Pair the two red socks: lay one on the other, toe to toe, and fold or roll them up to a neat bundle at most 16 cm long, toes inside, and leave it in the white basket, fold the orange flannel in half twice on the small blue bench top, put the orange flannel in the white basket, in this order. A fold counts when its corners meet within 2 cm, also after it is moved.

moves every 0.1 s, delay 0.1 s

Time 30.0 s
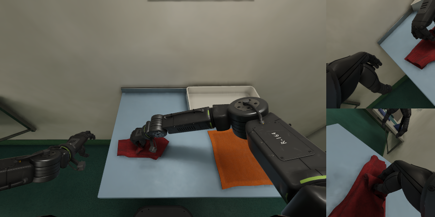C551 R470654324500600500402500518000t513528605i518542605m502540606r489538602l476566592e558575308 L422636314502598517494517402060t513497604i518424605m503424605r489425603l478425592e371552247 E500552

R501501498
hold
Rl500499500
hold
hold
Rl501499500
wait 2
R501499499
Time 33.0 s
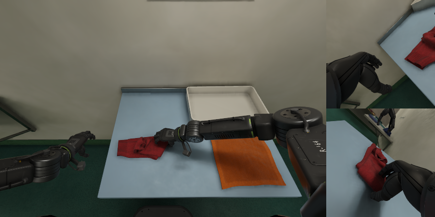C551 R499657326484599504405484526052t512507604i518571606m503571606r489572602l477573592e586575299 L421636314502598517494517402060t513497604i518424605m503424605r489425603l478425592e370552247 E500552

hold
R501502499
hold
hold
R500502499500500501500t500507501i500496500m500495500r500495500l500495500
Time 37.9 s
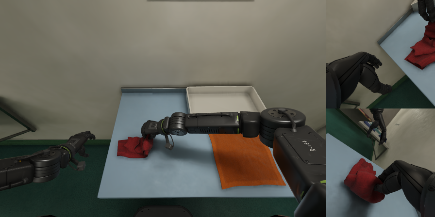C551 R477641328479598505406478525003t511526606i517542605m502541607r489539603l477540592e576578302 L421636314501598517494517402060t513497604i518424605m503424605r489425603l478425592e370552247 E500552

R442501501497499487500e427491515
R448510500497499488500
R459518500498499491500
R470522500499499494500e454512493
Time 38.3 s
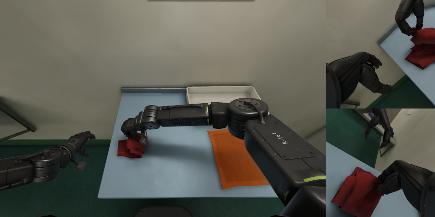C551 R459641328494600501403494524003t511526606i517542605m502540606r489539603l477540592e554575308 L422637314502598517494517402060t513497604i518424605m503424605r489425603l478425592e371552247 E500552

R482524500500499496500e469520488
R490522499e481523486
R496515499e490518489
hold
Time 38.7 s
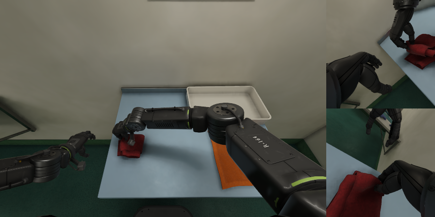C551 R451648329500600500403500523003t511526606i517542605m502540606r489539603l477540592e542580305 L422636314502598517494517402060t513497604i518424605m503424605r489425603l478425592e371552247 E500552

hold
hold
hold
hold
hold
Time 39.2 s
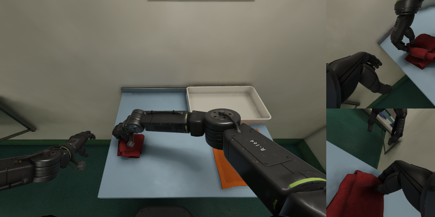C551 R450650329500600500403500523003t511526606i517542605m502540606r489539603l477540592e541582304 L422636314502598517494517402060t513497604i518424605m503424605r489425603l478425592e371552247 E500552

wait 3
R502498498t503516495i501494498m502497498r500503501l498503501
Rt502500499i502511502m500513501r498516502l495516503e500504498
Rt501482500i501526502m499532502r497533501l497528501
R501498499t501475499i499532499m501532500r500534499l501531498e500508495
R500497499t500478499i499525498m502519498r501521498l503520497e500508495
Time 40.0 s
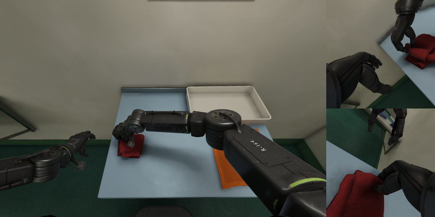C551 R451650328500600500403500523019t513523605i519553607m502555608r487555605l472556595e541583303 L422636314502598517494517402060t513497604i518424605m503424605r489425603l478425592e371552247 E500552

R501497499i499512498m502510497r503509498l503513496e500508495
Ri500504499l502507498e500507496
R501497499t500499500m500503499r501502499
R501497499l500501500
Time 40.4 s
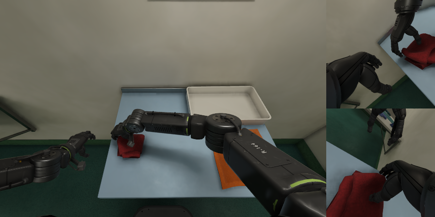C551 R451650328500600500403500523063t513501604i517577605m504577606r490577603l477577591e542585302 L422637314502598517494517402060t513497604i518424605m503424605r489425603l478425592e371552247 E500552

R501495499l500501500
R501493499
R501491499
R503485498500500502500
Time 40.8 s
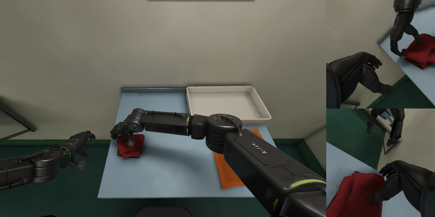C551 R451648328500600500403500523063t513501605i518577605m504577605r490578602l477579590e542585302 L422636314502598517494517402060t513497604i518424605m503424605r489425603l478425592e371552247 E500552

R507480498501499504500
R522483496502497509500
R537492493503495514500
R547506491503494517500
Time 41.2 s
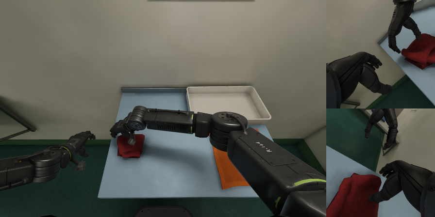C551 R452643328496600501403496522063t513501605i518578605m504577605r490578602l477579590e547584303 L422636314502598517494517402060t513497604i518424605m503424605r489425603l478425592e371552247 E500552

R548517490503495517500
R537527492502496513500
R523533495501498509500
R511532497
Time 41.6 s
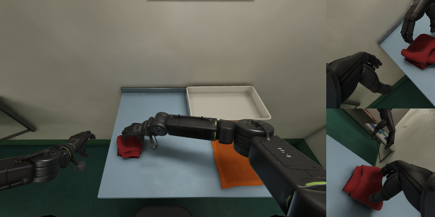C551 R465647326478598504404478516063t513501605i518578605m504577605r490578602l477579590e565589299 L421636314502598517494517402060t513497604i518424605m503424605r489425603l478425592e370552247 E500552

R504527498500499502500
R502517499
hold
R502502499501500500500
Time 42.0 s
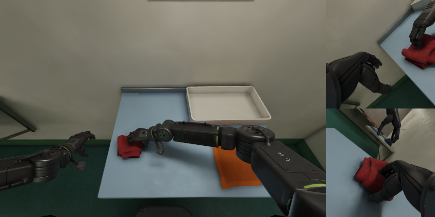C551 R468656325474597503404474514063t513501605i518578605m504577605r490578602l477579590e566592296 L422636314502598517494517402060t513497604i518424605m503424605r489425603l478425592e371552247 E500552

hold
hold
Rt499499500
hold
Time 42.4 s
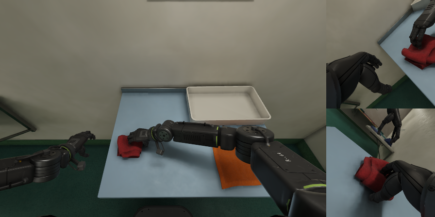C551 R468656326475597504404474514063t513502605i518578605m504577605r490578602l477579590e565592296 L421636314502598517494517402060t513497604i518424605m503424605r489425603l478425592e371552248 E500552

hold
hold
R500502499500500502500t499504500i500494500m500495500r500494500l500496502
R498502499500500503500
R497502499501500504500t499505500i500494500m500495500r500495500l500496501
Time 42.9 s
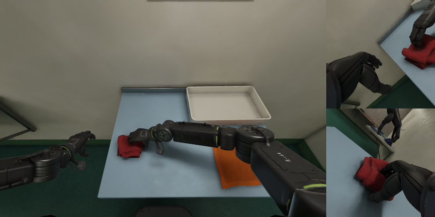C551 R468656326474597504405474514060t513502604i518575605m504575605r490575602l477577591e565592296 L421636314502598517494517402060t513497604i518424605m503424605r489425603l478425592e371552248 E500552

R497502499501500504500t499505500i500494500m500495500r500495500l500494500
R497502499501500505500t500505500i500494500m500495500r500495500
R497502499501500505500t500506500i500495500m500495500r500495500l500495500
R497502498501500506500t500506500i500495500m500495500r500495500l500494500
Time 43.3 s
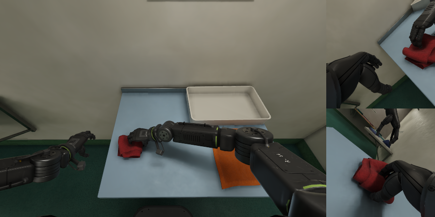C551 R467656326470595505406470514050t513506604i518568605m504569605r490568602l477570591e565593296 L421636314502598517494517402060t513497604i518424605m503424605r489425603l478425592e370552248 E500552

R497502498501500506500t500506500i500495500m500495500r500495500l500494500
R497502498501500507500t500506500i500495500m500495500r500495500l500495500
R497502498501500507500t500505500i500495500m500495500r500495500l500494500
R497502498501500507500t500504500i500495500m500495500r500495500l500495500
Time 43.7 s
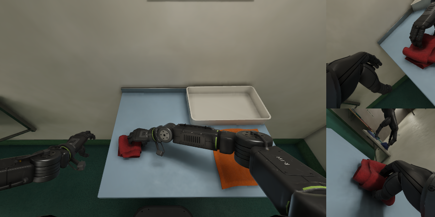C551 R466656326465593505408464514038t513513604i517563605m504563605r490562602l477563592e565595294 L421636314502598517494517402060t513497604i518424605m503424605r489425603l478425592e370552248 E500552

R497502498501500508500t500504501i500495500m500495500r500496500l500495500
R497501499501500508500t500503501i500495500m500495500r500495500l500495500
R497501499501500508500t500504501i500495500m500495500r500496500l500495500
R497501499501500506500t500504500i500494500m500495500r500496500l500495500
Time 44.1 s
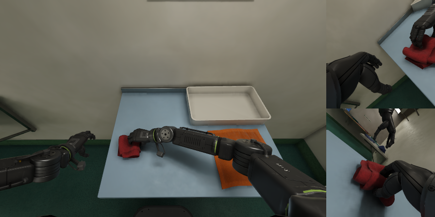C551 R464656326457590506411457513028t512518605i517558606m504558605r490556602l476556592e564600290 L421636314502598517494517402060t513497604i518424605m503424605r489425603l478425592e370552248 E500552

R497500499t500505500i500494500m500494500r500496500l500495500
R496499499t500505500i500493500m500494500r500496500l501495500
R496499499t500505500i500493499m500494499r500495500l501495500
R496498499t500507500i500492499m500493499r500495500l500495500
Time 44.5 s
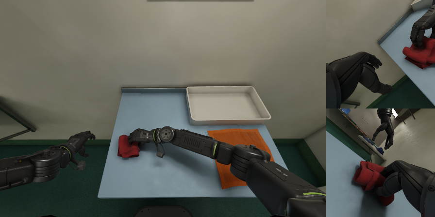C551 R463656326454588507412453513019t512521605i518553606m504553606r490551602l477550592e563603286 L421636314502598517494517402060t513497604i518424605m503424605r489425603l478425592e371552248 E500552

R497498499t500503499i500492499m500493499r500495500l500495500
R497498499i500492499m500494499r500495500l500495500
R497498499i500491499m500493499r500495500l500495500
R497498500i500492498m500493499r500495500l500495500
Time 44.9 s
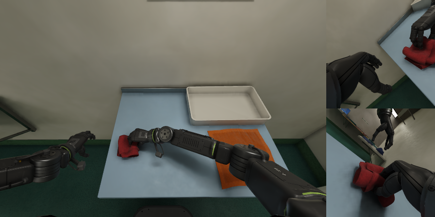C551 R462656326454588507413453513016t512519605i518548606m504548606r490546602l477544592e562603287 L421636314502598517494517402060t513497604i518424605m503424605r489425603l478425592e371552247 E500552

R497498500i500491498m500493499r500495500
Ri499496499m500493499r500495500
R499498499t501508499i499496499m500497498
R498490499t501515497i499493497m500496497e502492509
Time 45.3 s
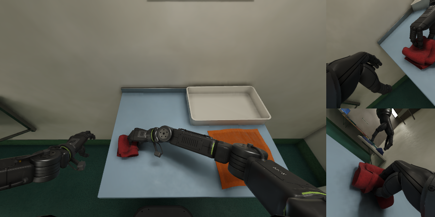C551 R461655327454588507413453513014t512517605i518545606m504543607r489540603l476539592e562603287 L421636314502598517494517402060t513497604i518424605m503424605r489425603l478425592e371552247 E500552

R497480499t501520496i499490497m500495497e506483517
R498466501500503499500t501520495i499490496m500494497e512468529
R501455501499505498500e517467527
R507450501499510497500e521485508
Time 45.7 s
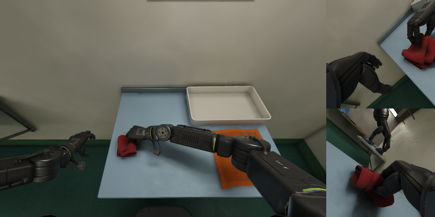C551 R460649327455589508412454514010t512521605i518544606m503543606r489540603l477539592e564598291 L422636314502598517494517402060t513497604i518424605m503424605r489425603l478425592e371552247 E500552

R514451502498515496500t502518495e521508487
R520454505498519495500i498489496
R524458508499522494500
R524463509499521494500m501494497
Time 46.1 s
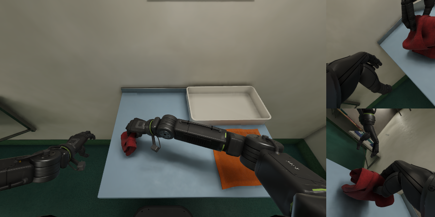C551 R464633328461591512413459528009t512521605i518544606m503543606r489540603l477539592e570596291 L422636314502598517494517402060t513497604i518424605m503424605r489425603l478425592e371552247 E500552

R522467507499519495500t502519495m501493497
R519472506498517496500
R516476504498514497500i500489496
R511483502499510498500
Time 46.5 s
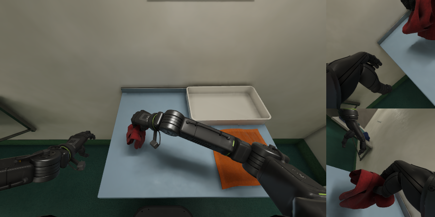C551 R471623331469593518419464547009t511521605i517543606m503542606r489540603l477539592e573600286 L421636314502598517494517402060t513497604i518424605m503424605r489425603l478425592e371552247 E500552

hold
R503497499t503520495m501493497
hold
Rt503521495
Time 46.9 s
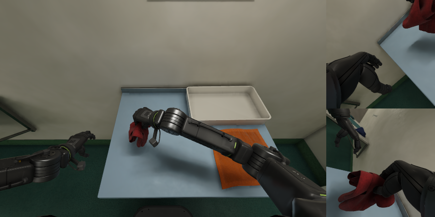C551 R473620331471594519422465552009t511520605i519542605m503542606r489541603l477539592e573601285 L421636314502598517494517402060t513497604i518424605m503424605r489425603l478425592e371552247 E500552

Ri498490496
Rm500493497
hold
Rm501492497
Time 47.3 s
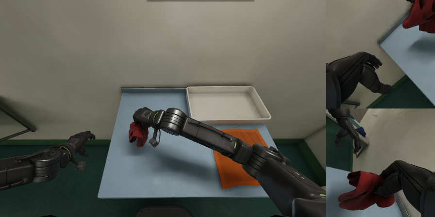C551 R473620331471594519422465552009t511520605i519542605m503542607r489541603l477539592e573601285 L421636314502598517494517402060t513497604i518424605m503424605r489425603l478425592e371552247 E500552

Rt503522494
hold
Ri497490496
hold
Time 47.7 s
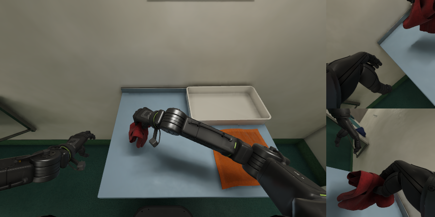C551 R473620331471594519422465552009t511520605i519541605m504542607r489541603l477539592e573601285 L421636314502598517494517402060t513497604i518424605m503424605r489425603l478425592e371552247 E500552

hold
Ri500489496
hold
hold
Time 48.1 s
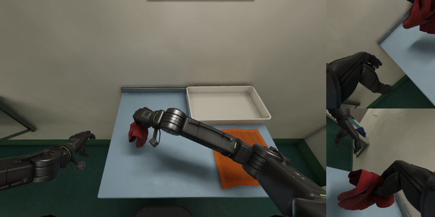C551 R473620331471594519422465552008t511520605i515541605m504541607r489540603l477539592e573601285 L421636314502598517494517402060t513497604i518424605m503424605r489425603l478425592e371552247 E500552

Rm500493496
hold
hold
hold
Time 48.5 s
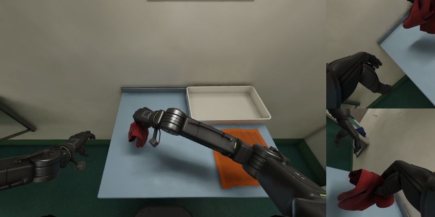C551 R473620331471594519422465552008t511520605i514541605m503541607r489540603l477539592e573601285 L421636314502598517494517402060t513497604i518424605m503424605r489425603l478425592e371552247 E500552

hold
hold
hold
hold
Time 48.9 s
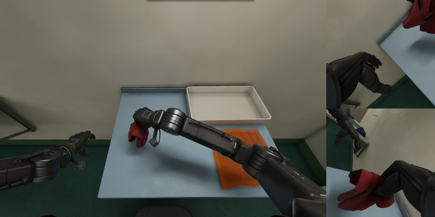C551 R473620331471594519422465552008t511520605i514541605m503541607r489540603l477539592e573601285 L421636314502598517494517402060t513497604i518424605m503424605r489425603l478425592e371552247 E500552

hold
hold
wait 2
R513496507500504500500
R527492515500508500500
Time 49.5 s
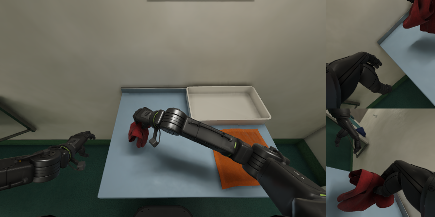C551 R473620331471594519422465552008t511520605i514541605m503541607r489540603l477539592e573601285 L421636314502598517494517402060t513497604i518424605m503424605r489425603l478425592e371552247 E500552

R543488525500514500500
R554485531500517500500
R560483534500519500500
R562482536500520500500
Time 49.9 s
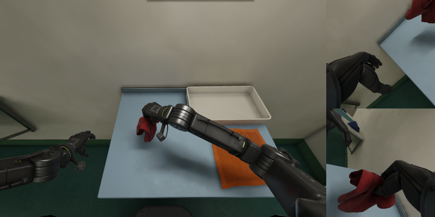C551 R484617338474594522428466561008t511520605i514541605m503541607r489540603l477539592e579600284 L422636314502598517494517402060t513497604i518424605m503424605r489425603l478425592e371552247 E500552

R562482537500520500500
R562483537500521500500
R563485537500521500500
R563487537500521499500
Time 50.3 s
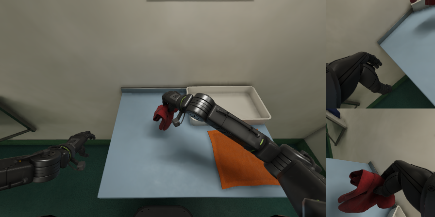C551 R503612350479594527444466575008t511520605i514541605m503541607r489540603l477539592e588596282 L421636314502598517494517402060t513497604i518424605m503424605r489425603l478425592e370552247 E500552

R564491537500521499500e519487497
R564494537501521499500
R564497538501521500500
R564498538501521500500
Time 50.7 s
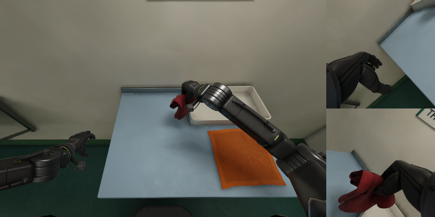C551 R524609363486594531462466586008t511520605i514541605m503541607r489540603l477539592e594592280 L421636314502598517494517402060t513497604i518424605m503424605r489425603l478425592e370552247 E500552

R564499538500521500500
R563500538500521499500
R559504542500519499500
R552511547501517499500
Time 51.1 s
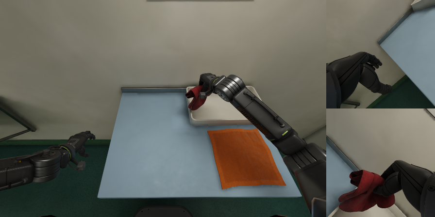C551 R544608376493594533483466593008t511520605i514541605m503541607r489540603l477539592e597590280 L421636314502598517494517402060t513497604i518424605m503424605r489425603l478425592e370552247 E500552

R537521553501513500500
R523532554
R510545545
R503554529501502499500
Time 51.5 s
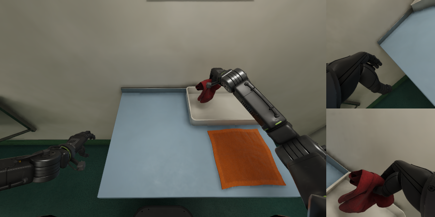C551 R558614392498594534498466594008t510520605i514541605m503541607r489540603l477539592e591589287 L421636314501598517494517402060t513497604i518424605m503424605r489425603l478425592e370552247 E500552

R500557500
R499556473500500499500e499523478
R499552456498500500500e510525467
R500547452497500500500
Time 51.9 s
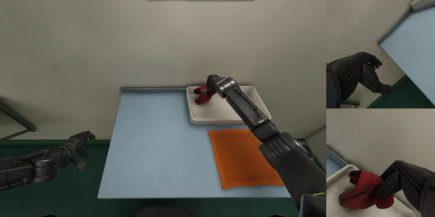C551 R560631396500594534499466594008t510520605i514541605m503541607r489540603l477539592e584593287 L421636314502598517494517402060t513497604i518424605m503424605r489425603l478425592e371552247 E500552

R500544458495500500500
R500540467494500500500
R500534476494500500500
R500527483
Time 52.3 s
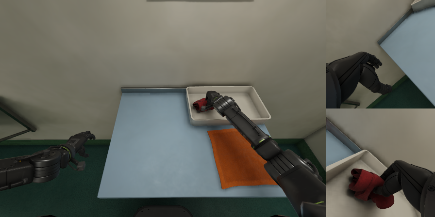C551 R559646383500595530499470595008t510520605i514541605m503541607r489540603l477539592e587599278 L421636314501598517494517402060t513497604i518424605m503424605r489425603l478425592e370552247 E500552

R500517489497500500500
R501509494
hold
R501502499
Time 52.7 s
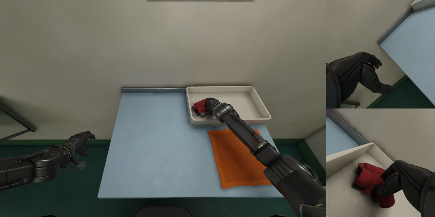C551 R559653379500597526499474596009t511520605i514541605m503541607r489540603l477539592e587601276 L421636314502598517494517402060t513497604i518424605m503424605r489425603l478425592e370552247 E500552

hold
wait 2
R501501498498500500500t503519495i502492497m500496497r500501500l499503501
R501501497497500500500t502507498i503505501m499510500r499513501l497513502
R501501496496500500500t502492499i503524501m500523500r499526501l498526502
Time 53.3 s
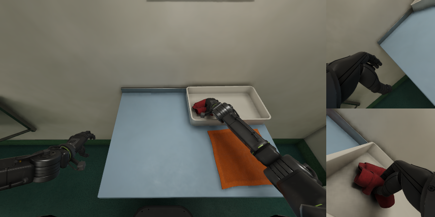C551 R559653378500597525499475597010t511520605i515542605m503542607r489541603l476541592e587601276 L421636314502598517494517402060t513497604i518424605m503424605r489425603l478425592e370552248 E500552

R501500495495500500500t501486499i502525500m501524499r500526500l502526500
R501499495495500500500t501485499i501521498m502518498r501515499l502519498
R500498495495500500500i500518497m501513499r501508498l502507498
R500498495495500500500t500497500i500507499m500506500r501505498l501506498
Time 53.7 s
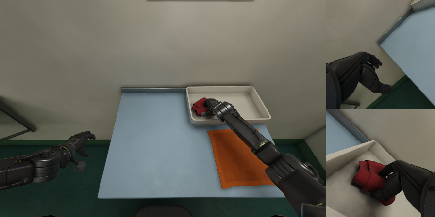C551 R560653377500598520499480598048t513507604i518569605m504568605r489568603l476570593e588600276 L421636314502598517494517402060t513497604i518424605m503424605r489425603l478425592e370552247 E500552

R500498495495500500500i500501500l501504499
R500498495495500500500t500501501i500497501
R500498495495500500500t500501500r500501500
R501498495495500500500
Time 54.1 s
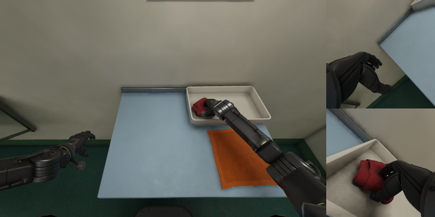C551 R559653375500599515499485599054t513506605i518573605m504572605r490572602l477574592e588599277 L421636314502598517494517402060t513497604i518424605m503424605r489425603l478425592e370552247 E500552

R501499495495500500500
R501499495495500500500
R500499495495500500500
R501499495494500500500
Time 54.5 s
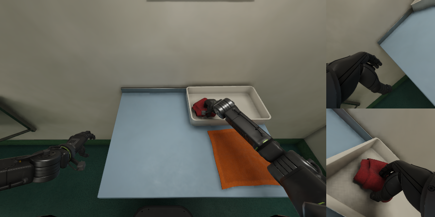C551 R559653374500600509499491600053t513507604i518572605m504572605r490572602l477574592e589598278 L421636314502598517494517402060t513497604i518424605m503424605r489425603l478425592e370552247 E500552

R501497495495500500500
R501488496
R500476498
R500460498
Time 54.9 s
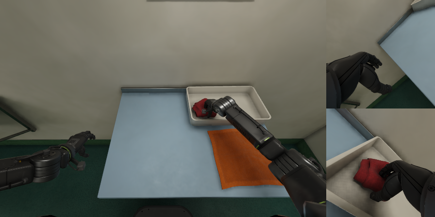C551 R560651372500600504499496600053t513506604i518572605m504572605r490572602l477574592e589597279 L421636314502598517494517402060t513497604i518424605m503424605r489425603l478425592e370552247 E500552

R501449494499499500500e519483502
R504446481499496500500
R507451465499493500500
R511464449499490501500
